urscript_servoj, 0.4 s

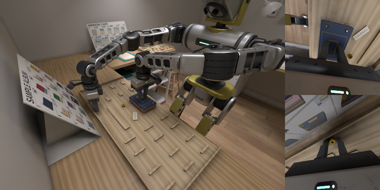R joints 87 18 -104 40 -80 78 -143, 610 -209 24, 1 0 -100, -27 -96 0, 29. L joints 94 -6 -104 78 -83 77 -5, 397 -105 54, 0 0 -100, 100 3 0, 26. Torso joints 355. Base. Camera 726 324 472, -49 -64 -59, -80 60 2
servoj([1.5140, 0.3081, -1.8103, 0.6907, -1.4048, 1.3603, -2.4987]) # right
rq_move(189) # right
servoj([1.6442, -0.1062, -1.8123, 1.3699, -1.4488, 1.3432, -0.0920]) # left
rq_move(194) # left
set_torso([0.355])
set_base([0.000, 0.000, 0.0000])

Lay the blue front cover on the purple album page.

servoj([1.5129, 0.3073, -1.8104, 0.6891, -1.4053, 1.3592, -2.4991]) # right
rq_move(233) # right
servoj([1.6433, -0.1060, -1.8129, 1.3702, -1.4497, 1.3424, -0.0914]) # left
rq_move(159) # left
set_base([0.000, 0.000, 0.0001])
